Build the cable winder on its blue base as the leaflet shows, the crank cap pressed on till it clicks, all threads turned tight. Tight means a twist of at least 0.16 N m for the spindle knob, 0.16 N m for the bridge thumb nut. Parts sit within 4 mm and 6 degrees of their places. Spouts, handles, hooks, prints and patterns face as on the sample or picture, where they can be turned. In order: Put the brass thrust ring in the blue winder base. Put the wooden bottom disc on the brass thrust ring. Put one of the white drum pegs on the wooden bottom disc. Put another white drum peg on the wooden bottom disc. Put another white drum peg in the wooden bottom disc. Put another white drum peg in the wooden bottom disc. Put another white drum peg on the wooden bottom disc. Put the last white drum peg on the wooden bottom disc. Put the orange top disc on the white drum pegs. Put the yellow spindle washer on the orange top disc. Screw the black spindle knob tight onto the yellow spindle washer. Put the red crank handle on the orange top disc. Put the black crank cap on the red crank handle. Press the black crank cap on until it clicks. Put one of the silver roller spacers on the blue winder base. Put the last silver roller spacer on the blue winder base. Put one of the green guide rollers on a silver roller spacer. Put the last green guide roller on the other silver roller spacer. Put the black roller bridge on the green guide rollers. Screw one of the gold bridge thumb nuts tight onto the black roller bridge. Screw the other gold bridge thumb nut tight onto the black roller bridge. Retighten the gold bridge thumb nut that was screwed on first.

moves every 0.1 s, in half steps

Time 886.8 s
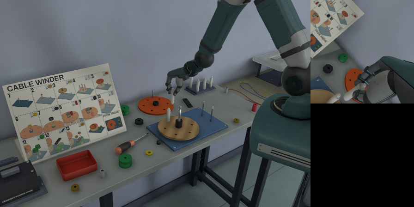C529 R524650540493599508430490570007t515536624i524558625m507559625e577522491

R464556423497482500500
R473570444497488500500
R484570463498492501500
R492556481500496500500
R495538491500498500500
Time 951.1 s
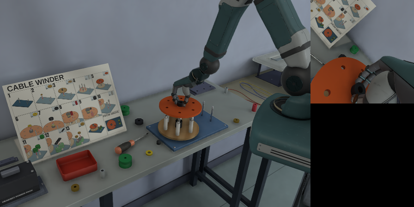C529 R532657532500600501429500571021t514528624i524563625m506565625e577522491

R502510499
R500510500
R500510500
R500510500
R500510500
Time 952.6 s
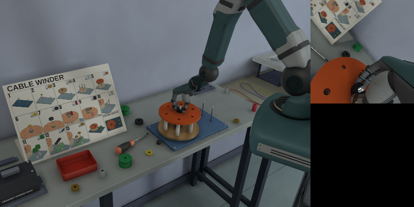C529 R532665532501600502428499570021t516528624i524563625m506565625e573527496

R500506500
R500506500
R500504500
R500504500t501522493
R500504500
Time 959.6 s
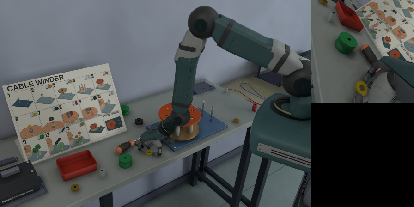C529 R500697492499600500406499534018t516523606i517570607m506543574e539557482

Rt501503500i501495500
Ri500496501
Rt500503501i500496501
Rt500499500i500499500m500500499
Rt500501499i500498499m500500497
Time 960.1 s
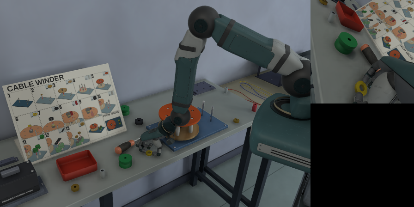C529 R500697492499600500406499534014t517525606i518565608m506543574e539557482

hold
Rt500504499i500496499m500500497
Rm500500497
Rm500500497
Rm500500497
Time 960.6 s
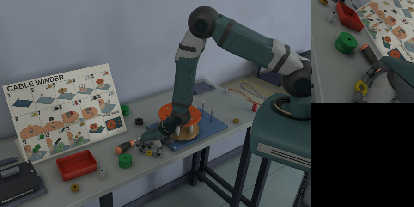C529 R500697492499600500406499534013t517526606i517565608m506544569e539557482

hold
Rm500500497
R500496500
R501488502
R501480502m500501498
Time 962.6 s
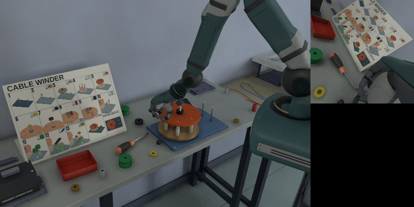C529 R509661504499600500411499546000t518536607i519552608m506543574e563526480

R498498494t500493500i499512500
R495492478500494500500t499484500i498520499
R490494464500490500500i498520499
R485514452500488500500t499489501
R484542451499488498500t499496500
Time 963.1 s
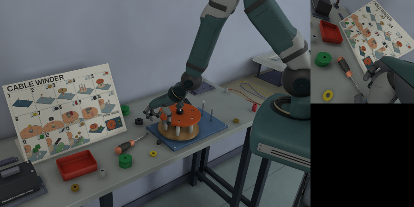C529 R507663496500600500408499539023t516521607i517574607m506544574e562526477

R488576461499490498500t500498499
R492594472500494500500
R496592483500496500500
R497576490
R499556496
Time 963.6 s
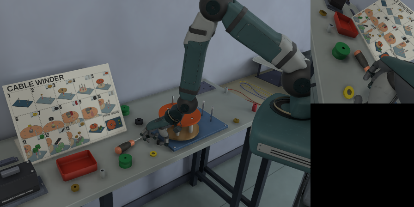C529 R506684490501600500406501535024t517520606i517574607m506544574e546543479

R500538497
R502522499
R500510500501500502500
hold
hold
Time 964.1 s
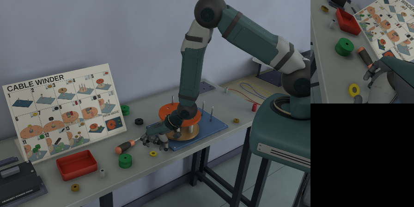C529 R505689490500600500406500535024t517520606i517574607m506544574e543548480

R496518501
R491534502
R493536504
R498530501
R500520500500500500500
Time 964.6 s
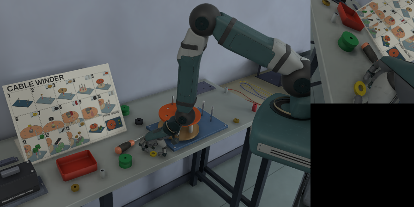C529 R504696491500600500406500535024t517520606i517574607m506544574e540555482

R500512500
R500508500
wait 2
Rt500504500i500496501
hold
Ri500496501
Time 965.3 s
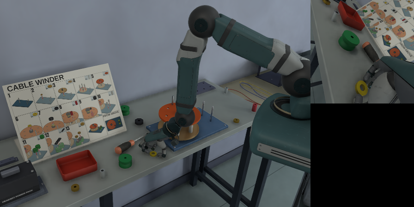C529 R504697491500600500406500535020t517522606i517571607m506544574e539557482

Rt500503501i500496501
Ri500496501
Rt501503501i501496501
Rt501503500i501496501
Rt501503500i501496501
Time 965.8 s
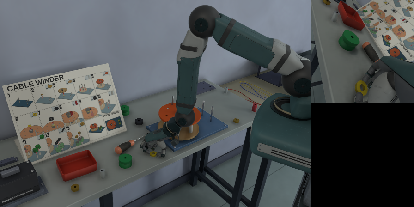C529 R504697491500600500406500535014t517526606i518566607m506544574e540557482

Rt500499500i499500500
Rt500501499i500499499m500500499
Rt500502499i500498499m500500497
Rt500503500i500497500
Rm500500497
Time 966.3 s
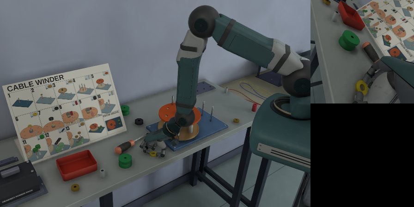C529 R504697491500600500406500535013t517527606i518565607m506544571e539557482

Rm500500497
hold
Rt500502499i501496499m500500497
hold
R501500502m500500497
R501494502
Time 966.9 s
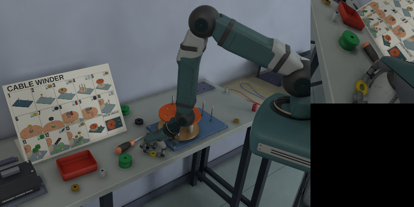C529 R504697491500600500406500535012t517527606i518566607m506544567e540556482

R500484500
R502476499
R503468500
R501456504500502500500
R505442509
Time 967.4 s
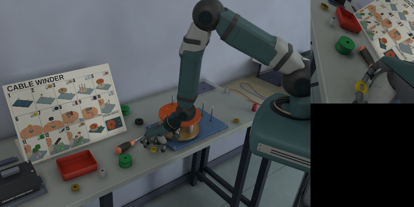C529 R504690491500600500406500535012t517527606i518566608m506544565e543549481

R509428513500504500500
R515416521500506500500
R520408530499510498500
R529410543499512498500
R537418555500516500500
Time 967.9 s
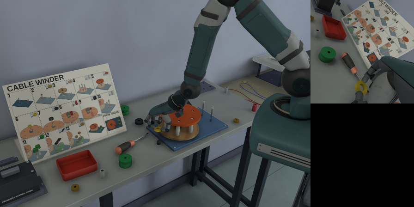C529 R509667498500600500409500542012t517527606i518566608m506544565e558530480

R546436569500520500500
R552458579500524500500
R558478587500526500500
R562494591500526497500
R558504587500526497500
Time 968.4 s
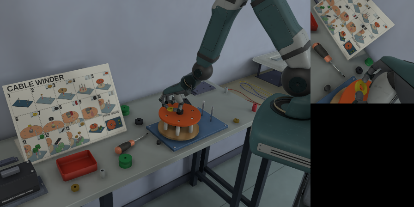C529 R523657518500600499420500560012t517527606i518566608m506544565e572522485

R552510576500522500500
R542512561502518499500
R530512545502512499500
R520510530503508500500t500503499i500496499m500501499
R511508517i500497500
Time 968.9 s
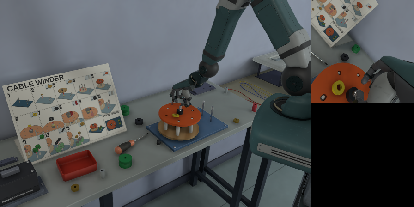C529 R532660531500600499430501571009t517529605i518562606m506544565e575524493

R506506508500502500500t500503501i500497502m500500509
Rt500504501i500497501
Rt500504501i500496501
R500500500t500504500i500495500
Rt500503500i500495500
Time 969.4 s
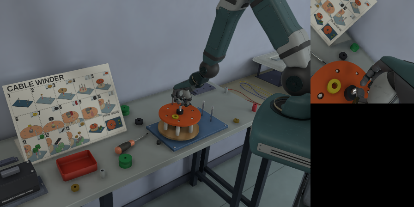C529 R533661533500600500431500572001t517534606i518556608m506544574e575525494

Rt500503500i500495500
Rt500499499i500499499
R499498496t500499499i500500499
R494494487500496500500t500494500i499507500
R488492474500492500500t499489501i498515501
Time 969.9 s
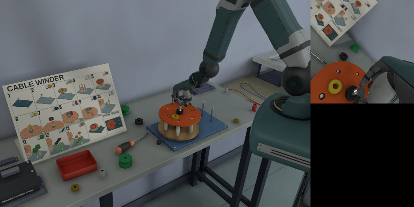C529 R532660531500600500430500571000t517534606i519555607m506544574e575524493

R482498457500488500500t499486501i497519500
R480506452500488500500
R483516465500490500500t500494500i499507499
R490520479
R495514491i500501500
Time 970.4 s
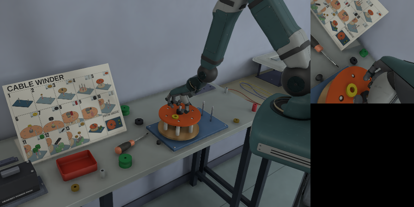C529 R528662522500600500424500565024t517520607i516573607m506544574e571525491

R497506497
R500502497500500500500
hold
hold
R495518504
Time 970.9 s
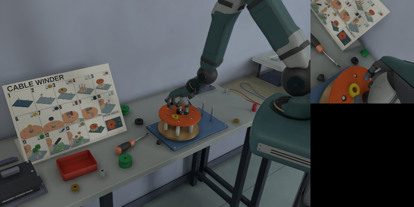C529 R528663522500600500424500565024t517520607i516574607m506544574e570526491

R492534506
R494536505
R497528503
R502520499
R500512500
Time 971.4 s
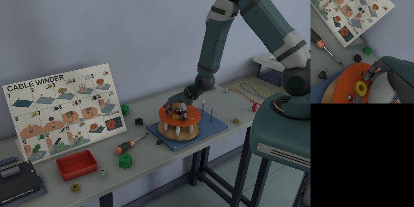C529 R527671523500600500424500565024t517520607i516574607m506544574e565532495

R498506501
R500504500
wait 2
Rt500504500i500496501
R500502500
R500500500t500505500i500496501
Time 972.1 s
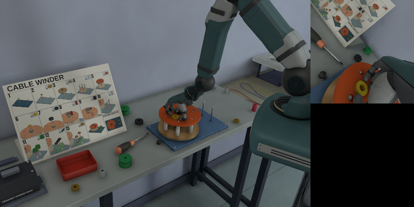C529 R527671523500600500424500565020t517522606i517571607m506544574e565533495

Ri500496501
Rt500502500i500495500
Rt501502500i501495500
Rt501502500i501495500
Rt500499500i500500501
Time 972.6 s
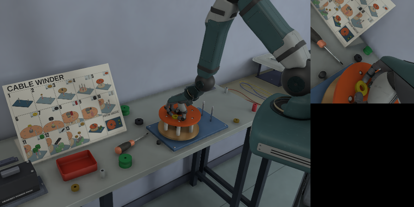C529 R527671523500600500424500565014t517526607i518565608m506544574e565532495

Rt500501499i500499499m500500499
R500502500t500502499i500498499m500500497
Rt500504499i500496499
Rm500500497
Rm500500497
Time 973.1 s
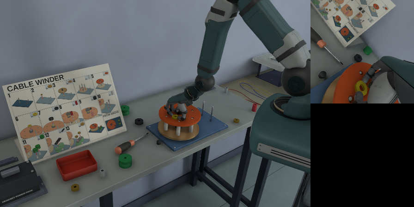C529 R527671523500600500424500565013t518526606i517565608m506544571e565532495

Rm500500497
Rm500500497
R500500500m500500497
R500494500t499501499m500500497
R500488500i501497499m500500499
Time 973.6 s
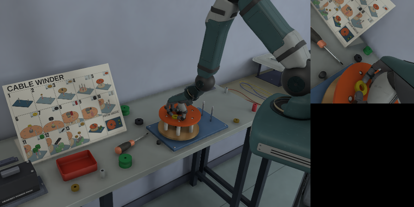C529 R527671523500600500424500565012t518527606i517565608m506544566e565532495

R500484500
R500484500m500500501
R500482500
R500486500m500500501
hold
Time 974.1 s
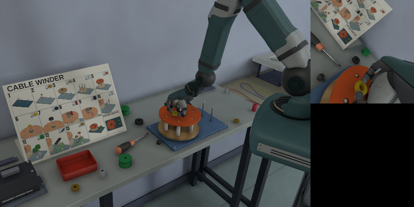C529 R527667523500600500424500565013t517527606i518565608m506544567e568529493

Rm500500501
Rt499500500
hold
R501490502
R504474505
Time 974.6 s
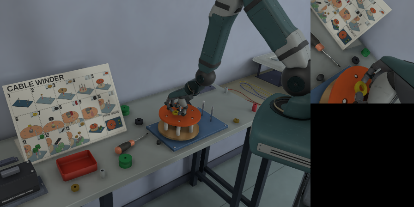C529 R527666523500600500424500565013t517526607i518565608m506544567e569528493

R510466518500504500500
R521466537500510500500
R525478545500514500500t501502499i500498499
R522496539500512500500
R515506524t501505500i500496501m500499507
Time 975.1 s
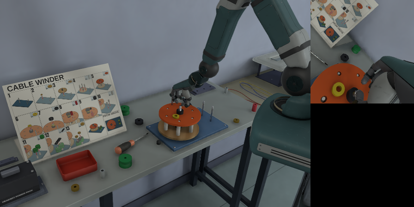C529 R532660531500600500430500571009t517528606i518561606m506544568e575524493

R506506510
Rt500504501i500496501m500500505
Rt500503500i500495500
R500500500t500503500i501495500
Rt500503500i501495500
